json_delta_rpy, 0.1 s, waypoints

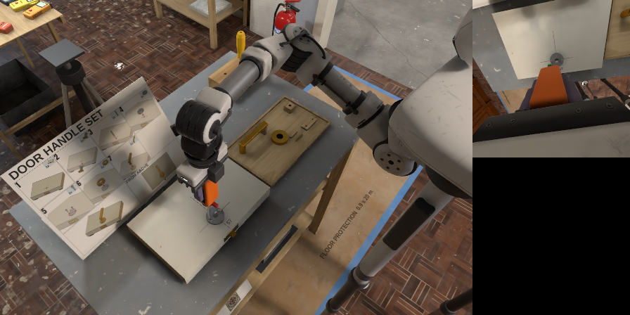R 464 429 225, 0 1 -100, 24 -97 0, 42. Base. Camera 92 652 926, 45 -38 -81, -64 -77 0

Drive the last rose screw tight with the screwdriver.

{"arm": {"position": {"x": -0.9, "y": -2.3, "z": 19.0}, "rotation": {"roll": 0.0, "pitch": -0.1, "yaw": -0.2}, "grip": 0.29}, "base": {"forward": -0.1, "left": 0.1, "turn_left": 0.0}}
